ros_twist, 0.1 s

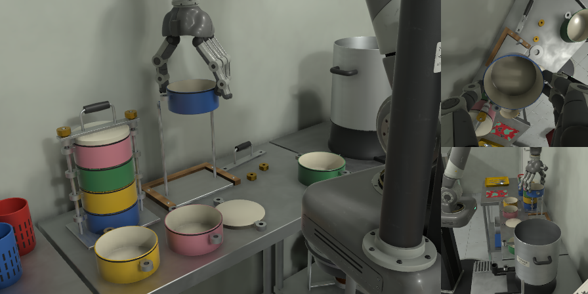R 556 198 280, -1 0 -100, -71 -70 1, 112, tips 0 -70 176, 30 61 178, 0 65 178, -30 96 176. Camera -450 570 559, 85 -37 -38, -41 -91 -4

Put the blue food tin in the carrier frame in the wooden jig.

twist: {linear: {x: 0.013, y: 0.000, z: 0.000}, angular: {x: 0.00, y: 0.01, z: -0.03}}
gripper: {position: 0.097}
thumb: {thumb_x: 0.000, thumb_y: -0.010, thumb_z: 0.010}
index: {index_x: 0.000, index_y: 0.010, index_z: 0.000}
middle: {middle_x: 0.000, middle_y: 0.010, middle_z: 0.000}
ring: {ring_x: 0.000, ring_y: 0.000, ring_z: 0.000}
